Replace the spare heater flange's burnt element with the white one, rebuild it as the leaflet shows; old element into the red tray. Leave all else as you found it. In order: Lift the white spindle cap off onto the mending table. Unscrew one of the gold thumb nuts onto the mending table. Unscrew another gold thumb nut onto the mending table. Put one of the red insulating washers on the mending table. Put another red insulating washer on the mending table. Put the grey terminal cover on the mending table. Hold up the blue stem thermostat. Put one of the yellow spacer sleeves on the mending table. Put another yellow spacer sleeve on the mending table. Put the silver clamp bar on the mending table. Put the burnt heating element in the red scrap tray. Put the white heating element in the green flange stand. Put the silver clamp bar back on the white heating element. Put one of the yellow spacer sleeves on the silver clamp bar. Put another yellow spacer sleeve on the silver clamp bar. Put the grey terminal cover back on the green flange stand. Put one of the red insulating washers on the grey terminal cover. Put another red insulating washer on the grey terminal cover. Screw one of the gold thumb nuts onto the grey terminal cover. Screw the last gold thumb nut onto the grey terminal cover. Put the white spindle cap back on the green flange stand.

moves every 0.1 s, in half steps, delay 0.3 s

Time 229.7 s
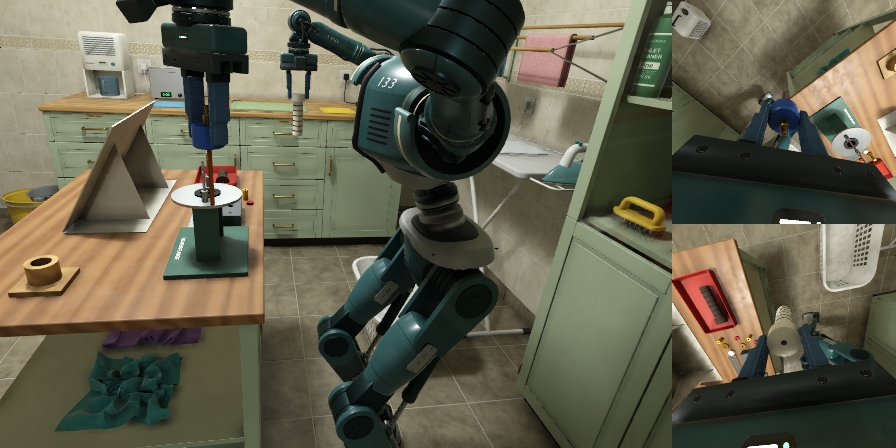C523 R471540593500600500598500521043e538515608 L463528381500600500426500567039e528494350

R480516458e463524503
R478514452500498500500e459520503
R475510441e448516500
R473504429500496500500e436510497
R476500430e439504494
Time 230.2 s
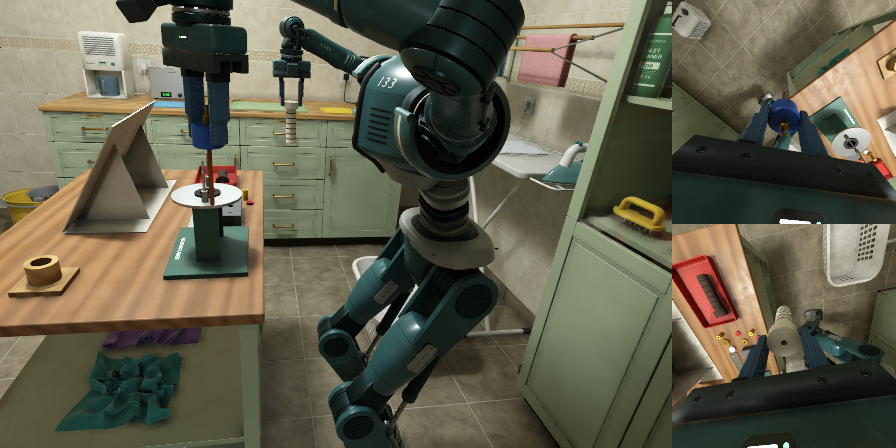C523 R466545582500600500598500521043e529522609 L463528381500600500426500567039e528494350

R483494447
R490492463498498501500
R492490463e471492495
R491488459e463488491
R493486458e472476492 Le502496499
